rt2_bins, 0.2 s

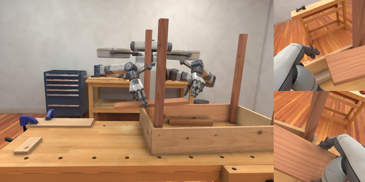R 538 -90 214, 5 33 -94, 100 -5 3, 83, tips 15 -1 124, 24 97 126, 7 97 125, -10 43 56, -22 42 51. L 526 157 262, 17 -37 -91, -98 -3 -17, 96, tips 15 12 123, 24 -106 124, 6 -106 125, -10 -40 66, -21 -39 59. Camera 1483 -189 468, -98 6 -20, 5 100 3

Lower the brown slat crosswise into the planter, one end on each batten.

0 130 166 128 123 126 134 75 128 126 129 128 129 129 128 128 128 128 128 128 128 128 128 134 115 134 126 147 126 0 128 128 128 128 128 128 128 128 128 128 128 128 128 128 128
